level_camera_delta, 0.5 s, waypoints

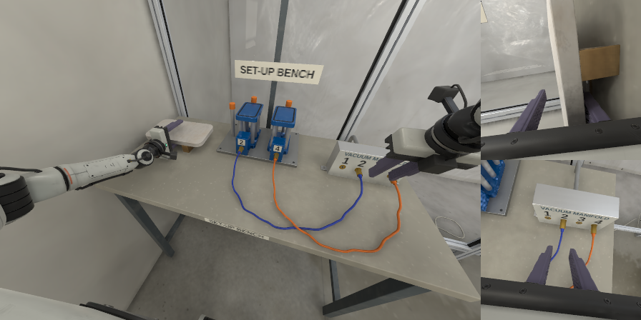R 384 312 299, 14 91 40, 96 -2 -29, 36. L -282 394 670, 25 11 96, -3 99 -10, 64. Camera 1272, 0 66 75, 100 0 0

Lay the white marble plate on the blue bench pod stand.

R500500500500500500500 L500500500500499500436
